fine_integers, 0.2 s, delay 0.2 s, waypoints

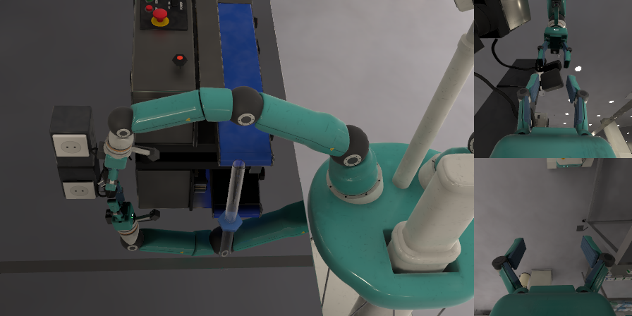R 524 -197 300, 0 0 -100, 0 100 0, 96. L 44 816 40, 3 17 -98, -100 6 -2, 50. Camera -933 682 1380, 61 -12 -78, -7 -99 9
52423,-19746,29971,9,-31414,-40,9598,4401,81611,4042,-20571,21753,1550,5014

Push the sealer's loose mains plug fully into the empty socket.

52388,-19717,29999,8,-31416,-26,9600,4530,81575,4034,-21237,21886,1101,5017
